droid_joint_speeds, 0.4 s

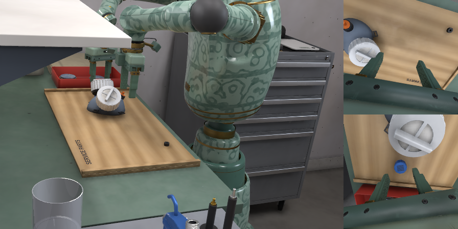R joints 103 19 -110 97 -112 85 -68, 471 -60 79, 0 0 -100, 87 50 0, 52. L joints 117 54 -115 124 -114 89 -129, 414 234 138, 2 -1 -100, -18 98 -1, 75. Torso joints 304. Base. Camera 631 1540 570, -25 -90 -35, -97 23 11

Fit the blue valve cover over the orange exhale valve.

[0.00, 0.00, 0.00, 0.00, 0.00, 0.00, 0.00, 0.53, 0.00, 0.02, 0.00, -0.01, 0.01, 0.01, -0.03, 0.32, 0.000, 0.000, 0.000, 0.000]
